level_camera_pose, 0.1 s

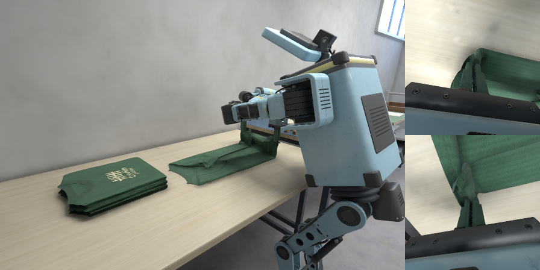R 264 379 1390, 0 100 0, -78 0 -63, 3. L 416 379 1206, 0 100 0, -78 0 -63, 4. Base. Camera 484, 1 29 96, 100 -2 0
R566595598500600500422500437003 L604595552500600500422500437004 B500500500

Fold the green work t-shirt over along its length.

R566594597500600501422500437002 L604594551500600500422500437003
